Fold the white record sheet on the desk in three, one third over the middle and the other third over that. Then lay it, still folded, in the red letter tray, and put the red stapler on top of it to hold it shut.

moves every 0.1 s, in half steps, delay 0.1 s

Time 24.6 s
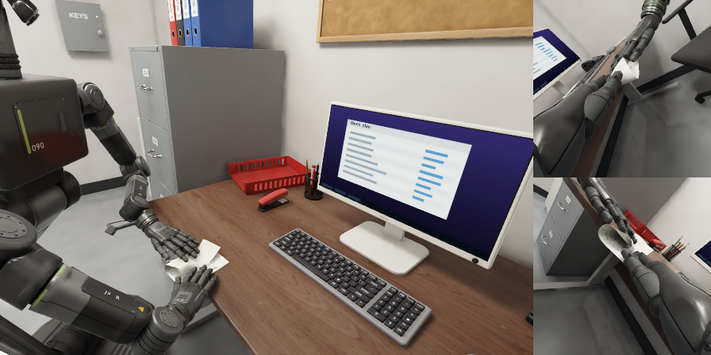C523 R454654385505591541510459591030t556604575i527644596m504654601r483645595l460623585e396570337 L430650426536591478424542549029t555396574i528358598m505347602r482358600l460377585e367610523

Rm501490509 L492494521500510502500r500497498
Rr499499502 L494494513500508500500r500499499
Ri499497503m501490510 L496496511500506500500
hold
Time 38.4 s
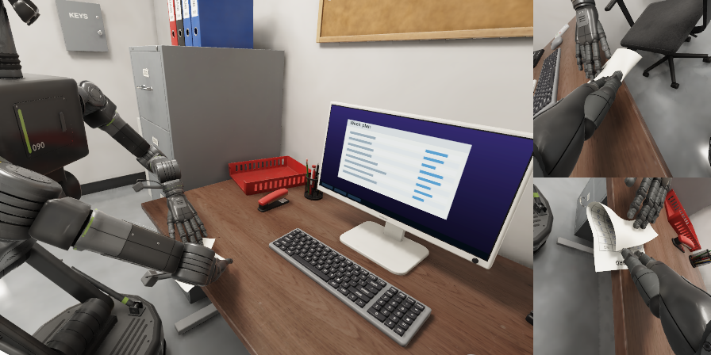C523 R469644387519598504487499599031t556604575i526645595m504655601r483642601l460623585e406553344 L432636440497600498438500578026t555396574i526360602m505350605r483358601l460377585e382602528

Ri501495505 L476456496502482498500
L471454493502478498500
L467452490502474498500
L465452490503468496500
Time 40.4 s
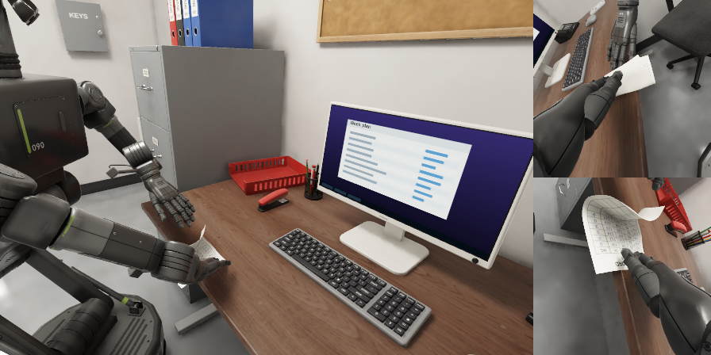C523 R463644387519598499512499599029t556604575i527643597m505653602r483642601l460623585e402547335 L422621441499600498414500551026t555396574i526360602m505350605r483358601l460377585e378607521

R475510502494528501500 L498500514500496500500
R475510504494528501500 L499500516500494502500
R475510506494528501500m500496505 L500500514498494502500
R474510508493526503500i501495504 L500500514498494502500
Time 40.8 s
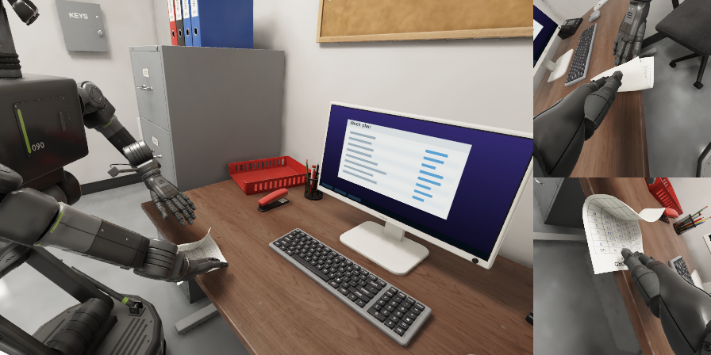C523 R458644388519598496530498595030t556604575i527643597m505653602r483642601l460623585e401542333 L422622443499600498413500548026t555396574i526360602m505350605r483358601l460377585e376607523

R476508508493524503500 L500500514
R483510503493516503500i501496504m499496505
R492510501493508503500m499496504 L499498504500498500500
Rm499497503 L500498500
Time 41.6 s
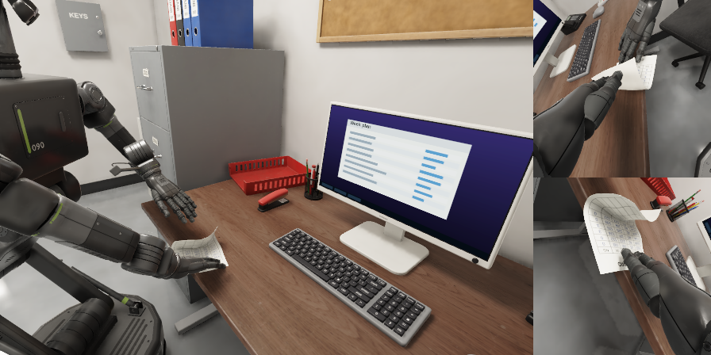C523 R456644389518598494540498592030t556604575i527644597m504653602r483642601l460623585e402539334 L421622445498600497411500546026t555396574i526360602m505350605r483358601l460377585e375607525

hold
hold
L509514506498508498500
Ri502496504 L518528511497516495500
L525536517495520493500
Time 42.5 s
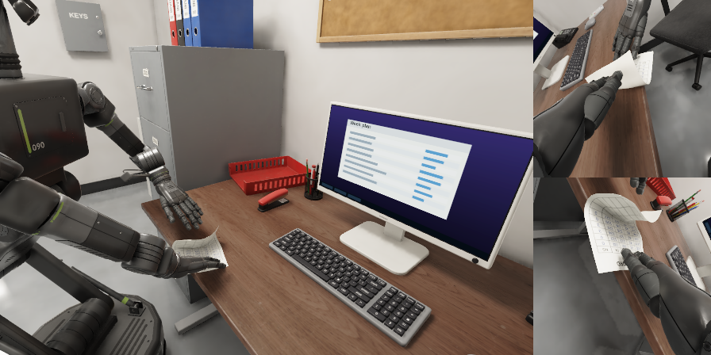C523 R456644389518598494540498592029t556604575i527643597m504653602r483642601l460623585e402539334 L427630448502600493421506561026t555396574i526360602m505350605r483358601l460377585e373602535

L518536491491512494500
L513538484491508492500
L511540482492502490500
Rm500496504 L509542481490500490500
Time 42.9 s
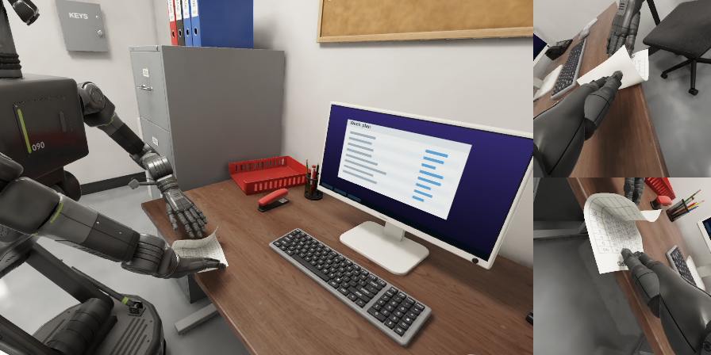C523 R456644389518598494540498592030t556604575i527644597m504653602r483642601l460623585e402539334 L431638446506599488426513566026t555396574i526360602m505350605r483358601l460377585e370602535

L509542485490500490500
L506540491490500490500
L503536492492500490500
L501528496
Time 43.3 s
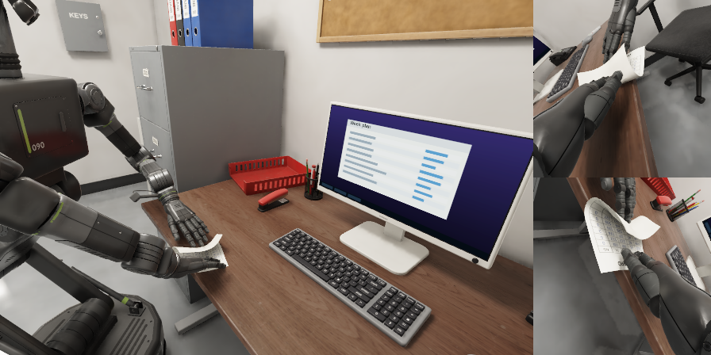C523 R456644389518598494540498592029t556604575i527643597m504653602r483642601l460623585e402539334 L433646443513597481427522565026t555396574i526360602m505350605r483358601l460377585e366605533

L500520498
Ri502496504 L500514500
hold
hold
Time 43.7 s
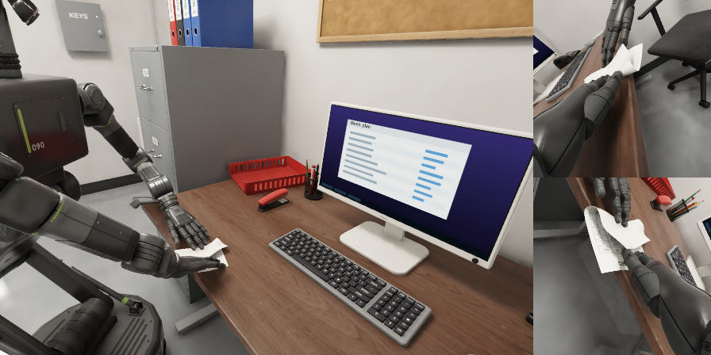C523 R456644389518598493540499591029t556604575i527643597m504653602r483642601l460623585e402539334 L433649442516596479428526564029t555396574i527357598m504348603r483358601l460377585e364605533

hold
L500494502
L500480502
L497466506507500507500
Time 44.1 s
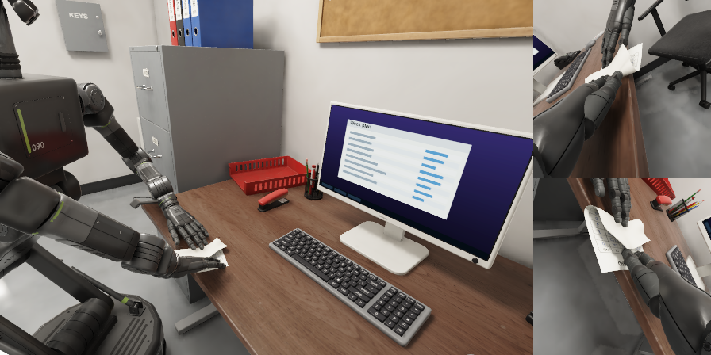C523 R456644389518598493540499591029t556604575i527643596m504653602r483642601l460623585e402539334 L433648443515597479428525565027t555396574i526359600m505349604r483358601l460377585e364605533

L494458511507500507500
L491458519506498509500
L488460524505496509500
L489462527503494509500
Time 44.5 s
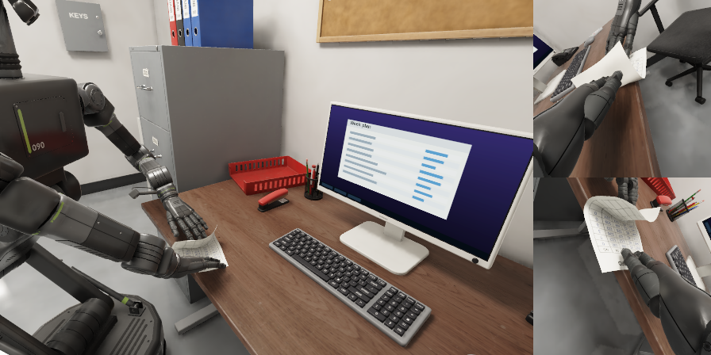C523 R456644389518598493540499591029t556604575i527643596m505653602r483642601l460623585e402539334 L431640446510598483426519564026t555396574i526360602m505350605r483358601l460377585e367603536

L491468529501492508500
Ri502496505 L499476528501492508500
L509484530499492508500
L521488530499494504500
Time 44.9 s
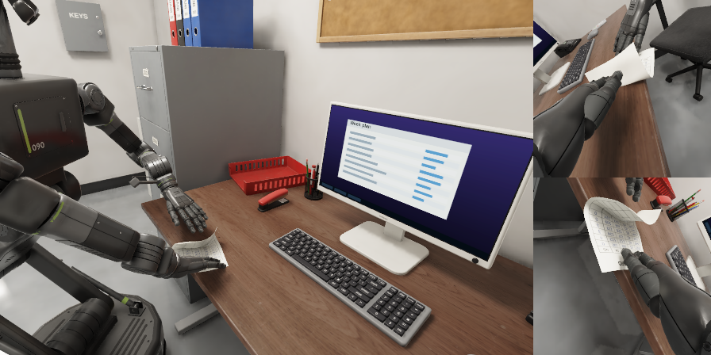C523 R456644389518598494540498591029t556604575i527643597m504653602r483642601l460623585e402539334 L431635452506598483422515560026t555396574i526360602m505350605r483358601l460377585e367600541

L527492529500494502500
L519494518500496502500
hold
hold
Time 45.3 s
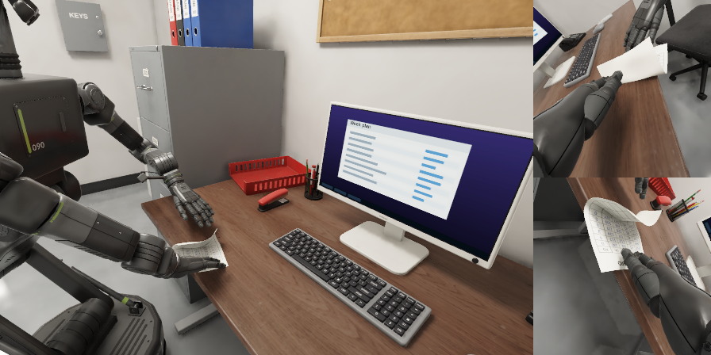C523 R456644389518598494540498592029t556604575i527643597m504653602r483642601l460623585e402539334 L434634456505598483420514558026t555396574i526360602m505350605r483358601l460377585e368598543

Ri502496504 L500500500
hold
L505502497
L514506490
L522508480
L523512472
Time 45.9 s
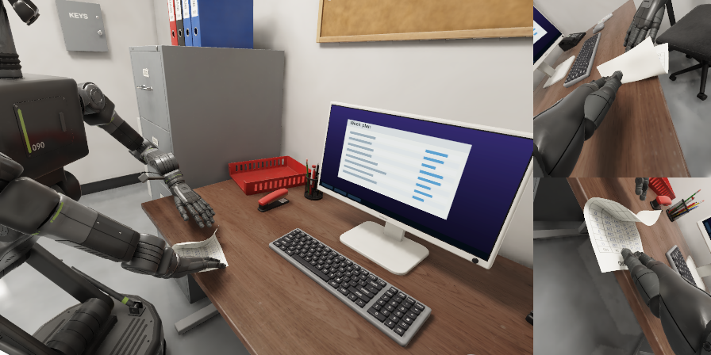C523 R456644389518598494540498591029t556604575i527643597m504653602r483642601l460623585e402539334 L435634455505598483420514558026t555396574i526360602m505350605r483358601l460377585e369598542

L518516465
L515520464
L512522466
L511526472
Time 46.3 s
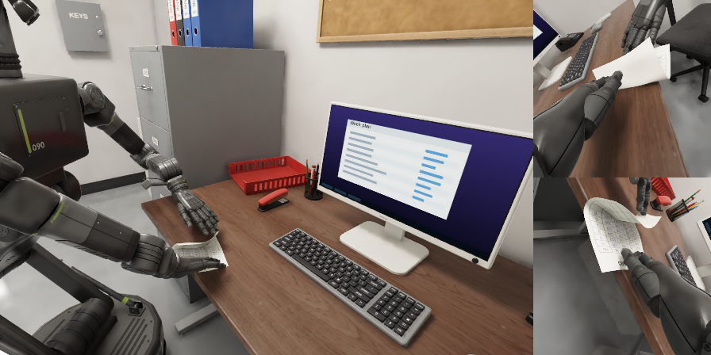C523 R456644389518598494540498592029t556604575i527643597m504653602r483642601l460623585e402539334 L440638448505598483420514558026t555396574i526360602m505350605r483358601l460377585e373603533

L506528477500498498500
L503530484503498494500
L502532490506498491500
Ri501496504 L501532494506498489500
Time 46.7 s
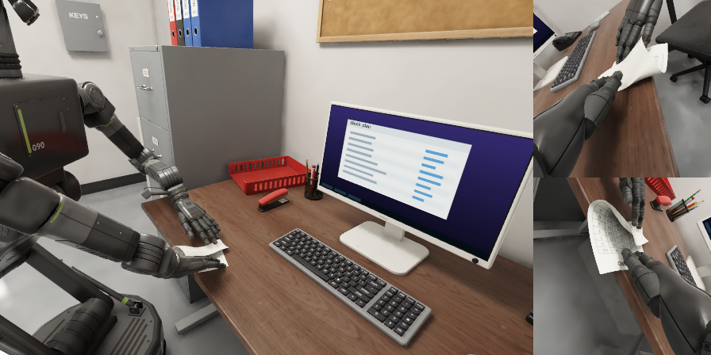C523 R456644389518598494540498592029t556604575i527643597m505653602r483642601l460623585e402539334 L441644444507599485420515558026t555396574i526360602m505350605r483358601l460377585e372606528

Rm499497504 L501526496504500491500
L500514500503500496500
hold
Rm500496504
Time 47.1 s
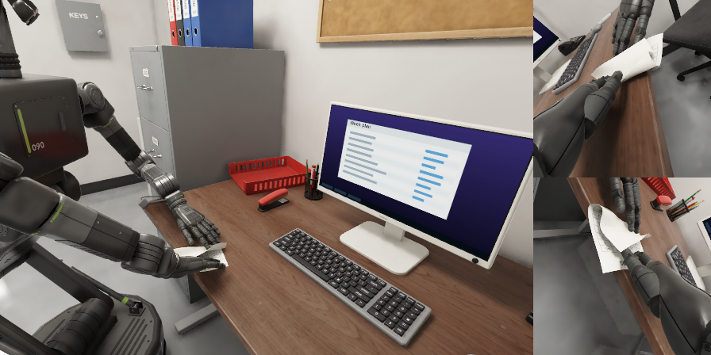C523 R456644389518598493540499591030t556604575i526643597m504654602r483642601l460623585e402539334 L442647443514598486420519557028t555396574i526359600m504348603r483358601l460377585e370607527

hold
hold
Ri502496504 L498498502
L498486502
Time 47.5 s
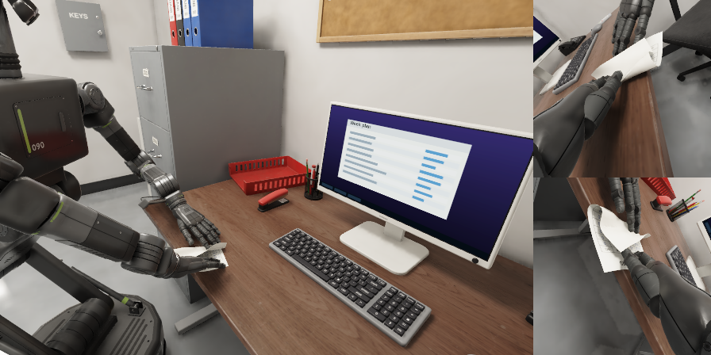C523 R456644389518598494540499592029t556604575i526643597m504653602r483642601l460623585e402539334 L442647443514598486420519557028t555396574i526359600m504348603r483358601l460377585e369607527

L497470506503500505500e518488511
Rm500496504 L495456515505500507500
Ri502496505 L488448524506498509500
L479442527508494514500
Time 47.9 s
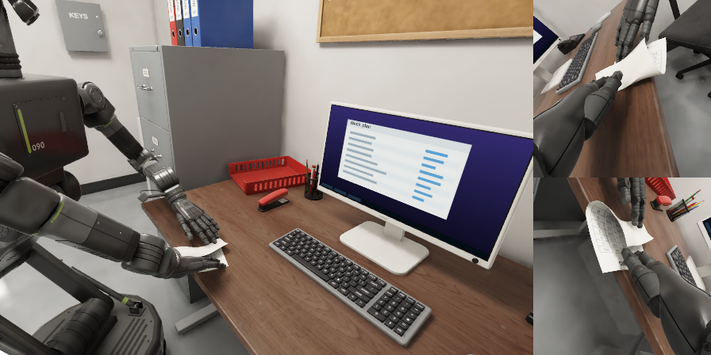C523 R456644389518598494540499592030t556604575i527643596m504654602r483642601l460623585e402539334 L441641445510599489420515558026t555396574i526360602m505350605r483358601l460377585e372605529

L471440523511490516500
L473436517513488519500
Rm501496504 L477432506515486521500
L483428491515486521500
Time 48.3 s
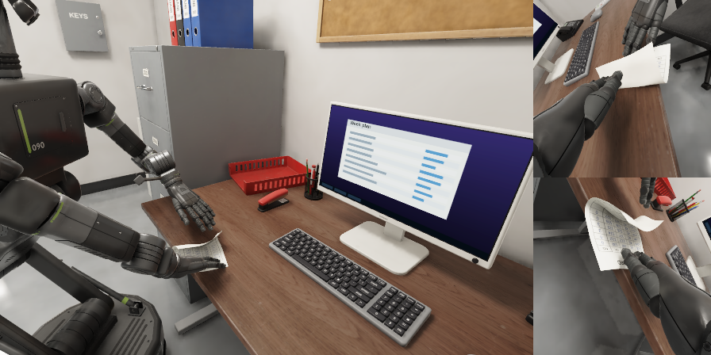C523 R456644389518598494540498592029t556604575i527644597m504653602r483642601l460623585e402539334 L434628450498600497414500551026t555396574i526360602m505350605r483358601l460377585e378603530

L490426478516484523500
L493424468520484526500
L495440473517490521500
L497468483510496512500
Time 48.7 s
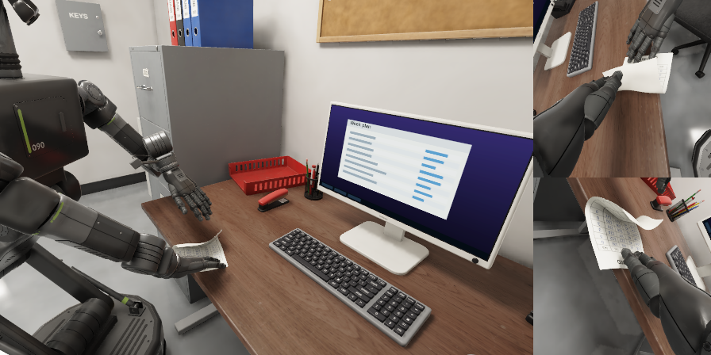C523 R456644389518598494540498592029t556604575i527644597m504653601r483642601l460623585e402539334 L432615446484599506411483542026t555396574i526360602m505350605r483358601l460377585e389602519

Ri501496505m501497505
hold
Ri500495505
Rm500496504
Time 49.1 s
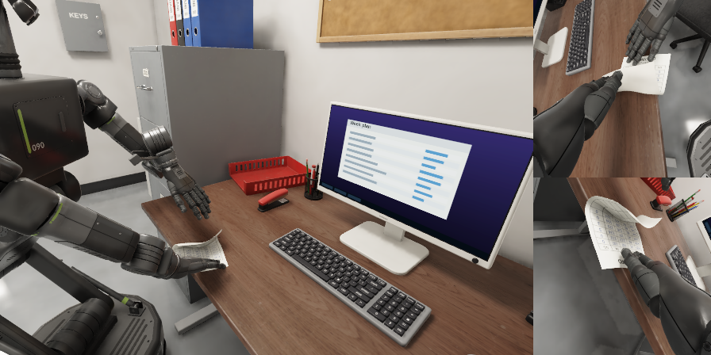C523 R456644389518598494540498592030t556604575i527644597m505654602r483642601l460623585e402539334 L432613445481598509411479541026t555396574i526360602m505350605r483358601l460377585e394601513

Rm500493508
Rm500497503
hold
Rm500497502 Li498509509m499510509r502509508l502505505
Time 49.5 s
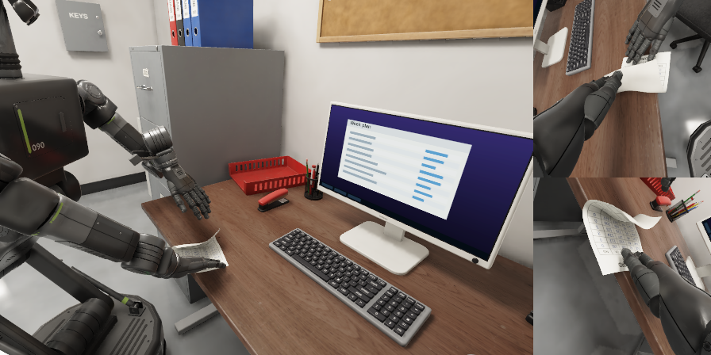C523 R456644389519598494540498592029t556604575i527643597m504653603r483643601l460623585e402539334 L432613445481598509411479541026t555396574i526360602m505350605r483358601l460377585e394601513

Li497507507m499516513r503515512l504505506
Li497508507m499517512r503516512l505504505
Ri501496504 Li498511508m500518511r502517510l504504505
Li499510507m500517508r502518509l503505505
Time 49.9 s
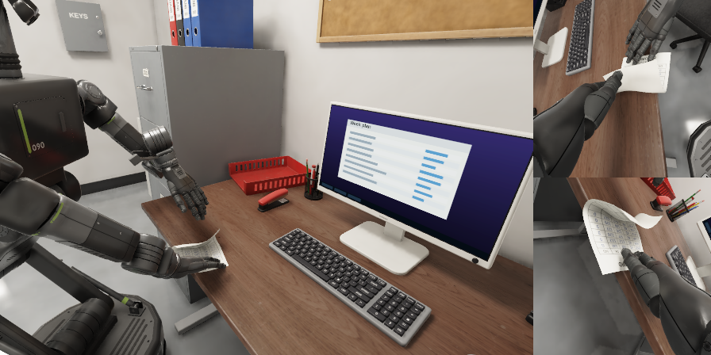C523 R456644389518598494540498592029t556604575i527643597m504653601r483643601l460623585e402539334 L432613445481598509411479541011t555396574i523372612m504370620r486377615l465382592e394601513

Li499508506m500513505r501516506l502506505
Rm501496505 Li499508505m500509502l501508506
Li499510505m500507501l501506505
Li499513506m500507500r500501501l501505504
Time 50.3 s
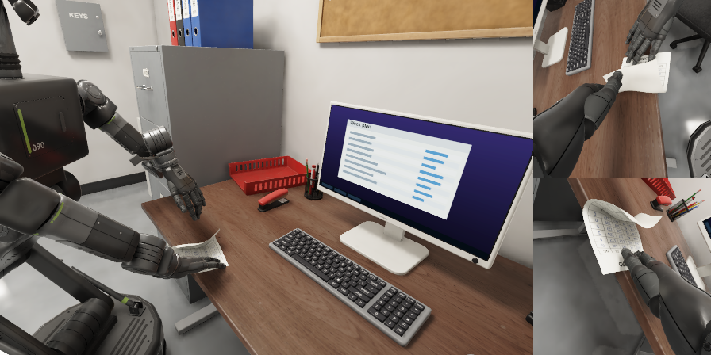C523 R456644389518598494540498592030t556604575i527643596m504654602r483643601l460623585e402539334 L432613445481598509411479541000t555396574i522384620m504385625r487393621l467391599e394601513

Ri501496505 Li500510505m500507500l501506504
Li500506503m500506500
hold
hold
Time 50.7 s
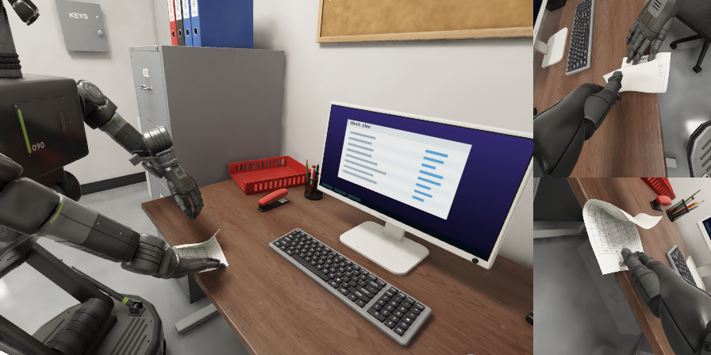C523 R456644389518598494540498592030t556604575i527644597m504654602r483643601l460623585e402539334 L432613445481598509411479541000t555396574i521394624m504393626r487393622l468397603e394601513

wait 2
L512504480495506495500
L525508460490512490500
L534512447488514488500
L535512449488514490500
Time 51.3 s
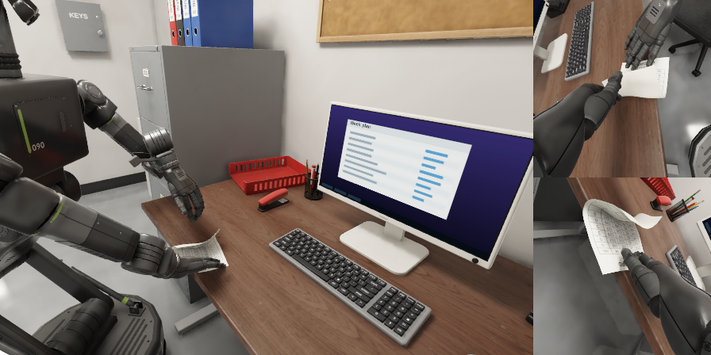C523 R456644389518598494540498592030t556604575i527643597m504654602r483643601l460623585e402539334 L435614440485599506413484546000t555396574i521394624m504394626r487393622l468397603e394601511

L535514449490514490500
L537516452489514492500
L536518456489512492500
Rm501495505 L531520463489510496500
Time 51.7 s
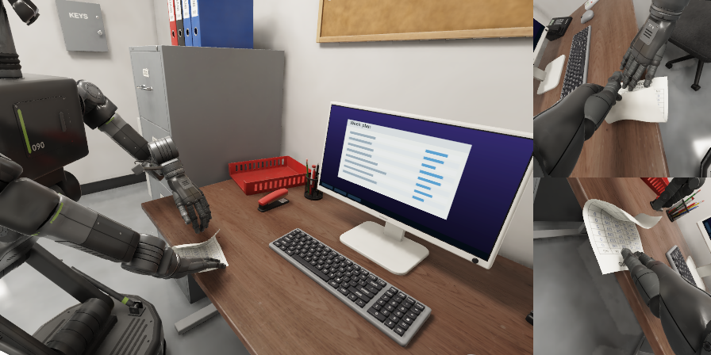C523 R456644389518598494540498592030t556604575i527644597m504654602r483643601l460623585e402539334 L443618429491600500417493555000t555396574i521394624m504394626r487393622l468397603e396601506

L523530474492506499500
L513538482494502501500
L505544493496500501500
L500542502496500501500
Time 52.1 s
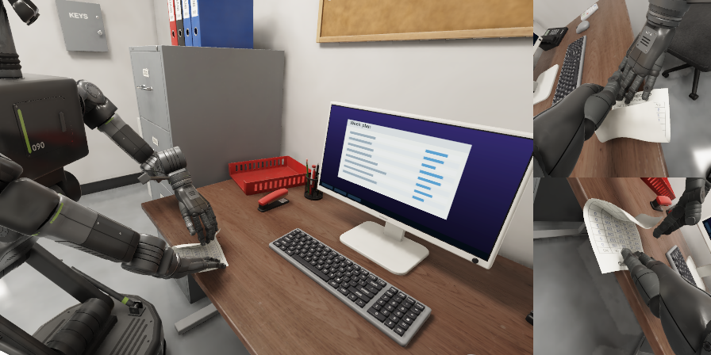C523 R456644389518598494540498592029t556604575i527643597m504653602r483643601l460623585e402539334 L447624424492600495419496558000t555396574i521394624m504394626r487393622l468397603e395603505

L496526513
L490510521
L487494528
L484492532
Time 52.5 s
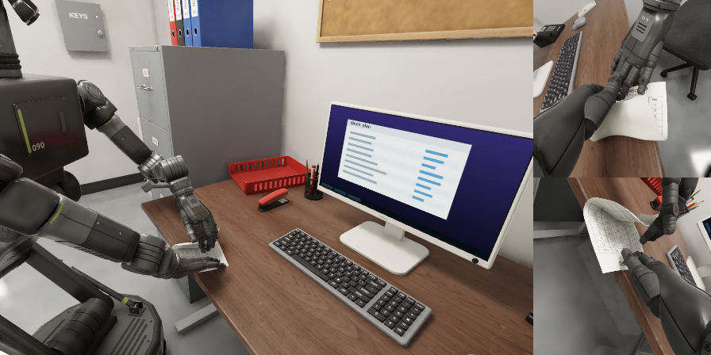C523 R456644389518598494540498592029t556604575i527643597m504653602r483643601l460623585e402539334 L447629426491599494419497559000t555396574i521394624m504394626r487393622l468397603e392604507

L482488535
Ri500496504 L482484535498498500500
L480482535
L480484535498496498500
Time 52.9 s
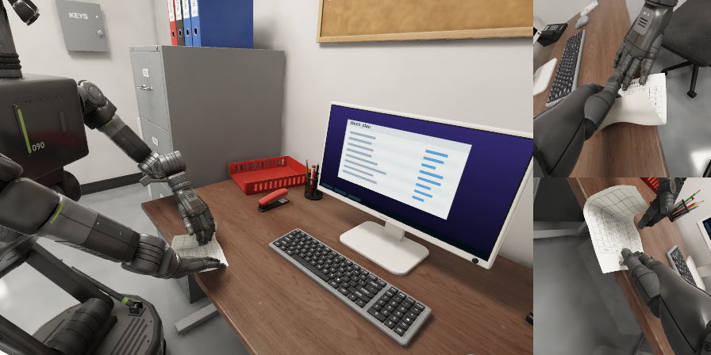C523 R456644389518598494540498592029t556604575i527643597m504653602r483643601l460623585e402539334 L443626433492599493419498558000t555396574i521394624m504394626r487393622l468397603e388604515

L477490537498496498500
L479496539498496498500
L477500541498496500500
L477502537498494498500
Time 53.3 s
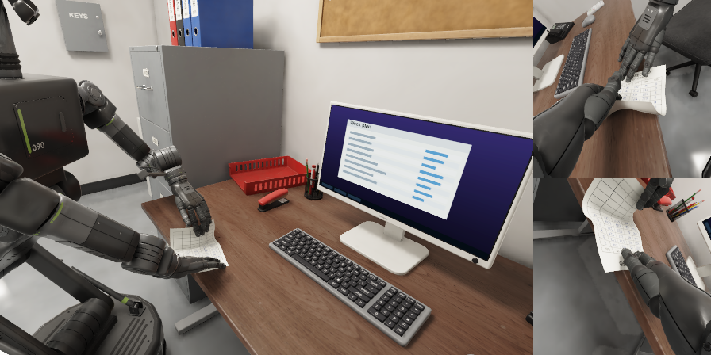C523 R456644389518598494540498592029t556604575i527643597m504653602r483643601l460623585e402539334 L439625439494599492417499556000t555396574i521394624m504394626r487393622l468397603e385604520

L480508535498494498500
Rm502496506 L480516531499494496500
L483524527499496496500
L483532525499496496500
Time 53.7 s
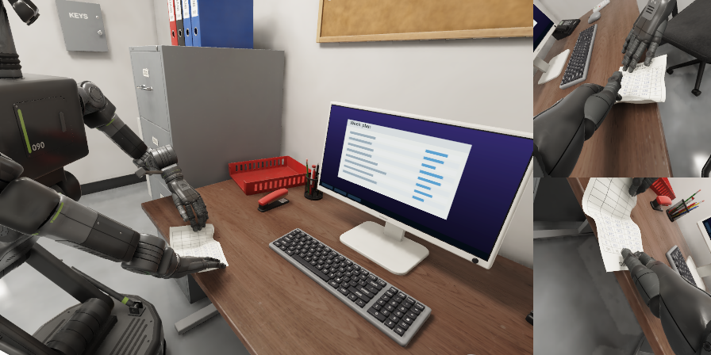C523 R456644389518598494540498592029t556604575i527643597m504653602r483643601l460623585e402539334 L435627446496599490415502553000t555396574i521394624m504394626r487393622l468397603e378604528

Rm501496505 L484536523498496498500
Ri501496505m501496504 L484538520496494497500
L489534516498496498500e472498519
Rm501496504 L494528513
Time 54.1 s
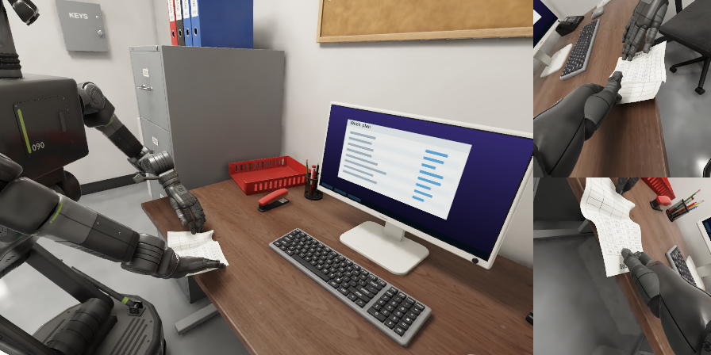C523 R456644389519598494540498591029t556604575i527643598m505653603r483643601l460623585e402539334 L432634451499599488413505550000t555396574i521394624m504394626r487393622l468397603e368604534

Rm501497503 L496520509
Ri501497503 L497512508
Rm501498502
Ri501498502m501498501 L500506502
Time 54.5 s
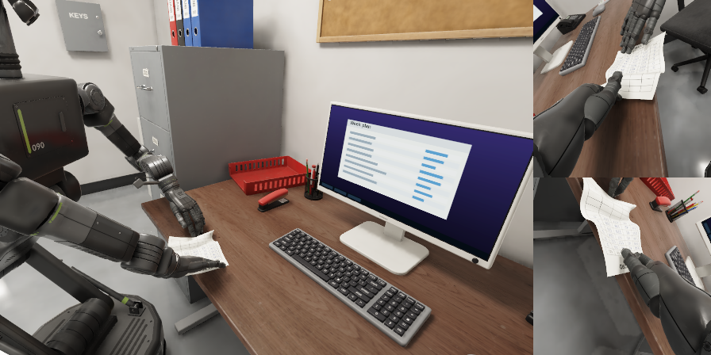C523 R456644389519598494540498592028t556604575i526642598m505652604r482643601l460623585e402539334 L431637453500599488413506550000t555396574i521394624m505392625r487393622l468397603e367604535

Rm501498501 Lm498504500
Ri501498502m501498501 Lm498505501
Rm501498500 Lm497506501
Ri501498502m501499500 Lm497507502
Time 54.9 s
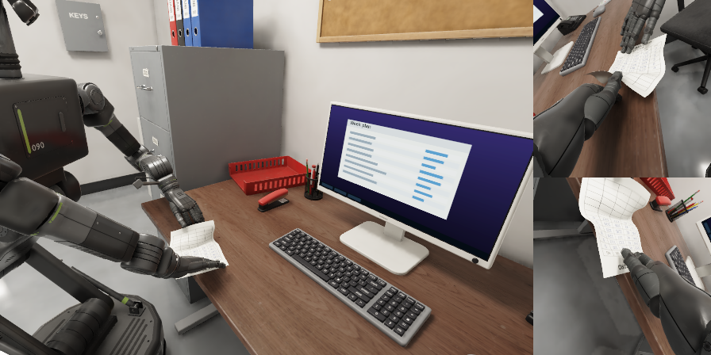C523 R456644389519598494540498591029t556604575i526643598m505653603r482643600l460623585e402539334 L431638453500599488414506550000t555396574i521394624m504392625r487393622l468397603e366604535

Ri501498502m501499499 Lm497508502
Rm501498500 Lm498508502
Ri502497503m501497501 Lm499508502
Rm501496504 Lm500507502
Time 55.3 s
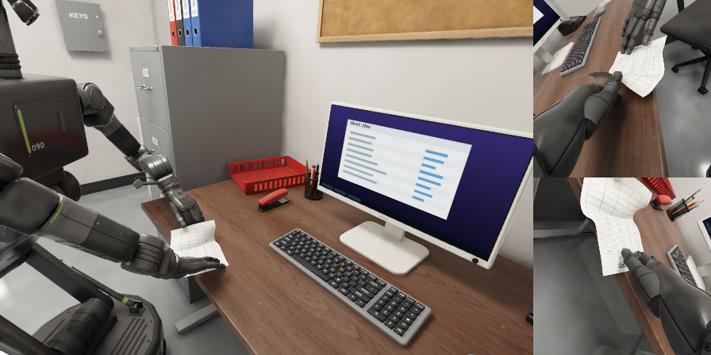C523 R456644389518598493540499591030t556604575i526644596m505653600r482643600l460623585e402539334 L431637452501599488414507550000t555396574i521394624m503395625r487393622l468397603e366604535

Lm501505502
Ri502496504m500497504 Lm502503501
Lm502501500
Ri502496504 L498502502m502500499
Ri502497505m500497504 L498488502m501499499
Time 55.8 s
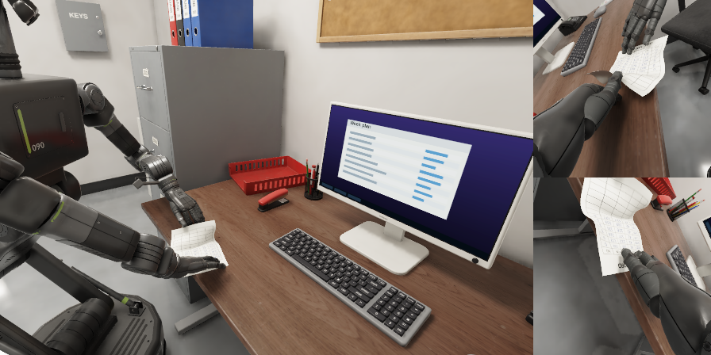C523 R456644389518598493540499591029t556604575i526644596m505652601r482643600l460623585e402539334 L431637453501599488413507549000t555396574i521394624m505394625r487393622l468397603e366604535

L496468501500500502500m500499499
Ri502496505m499496505 L496448499
Ri502497503m499495506 L494438497498500498500m499500500
Rm499497504 L495434493499500496500
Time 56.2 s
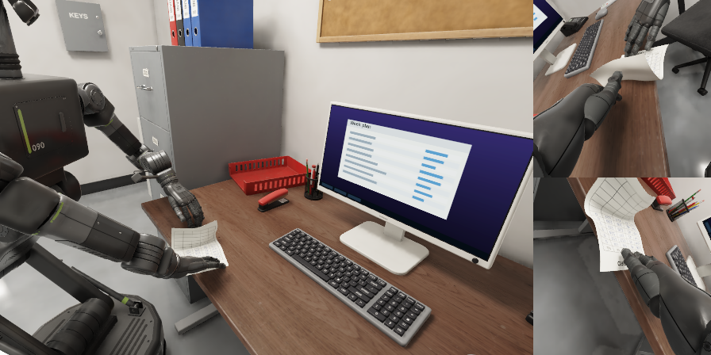C523 R456644389518598494540499592029t556604575i527644597m505653602r482643600l460623585e402539334 L430631453500599488413506549000t555396574i521394624m505393625r487393622l468397603e368603536

Ri502496504m499496505 L495432485
L497432469498502498500
Rm499497505 L500436453
Ri502496504 L504448442500502500500
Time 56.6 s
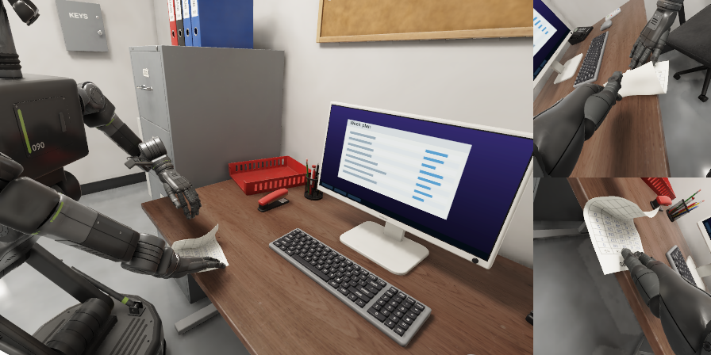C523 R456644389518598493540499592029t556604575i527644597m504653602r482643600l460623585e402539334 L430616447503599486414509550000t555396574i521394624m504394625r487393622l468397603e376603531

Rm499498503 L507462436500502502500
Rm500494506r500503497 L509478437500504502500
Rm500497503 L511490441502504502500
Rm499495505 L514494444502504502500
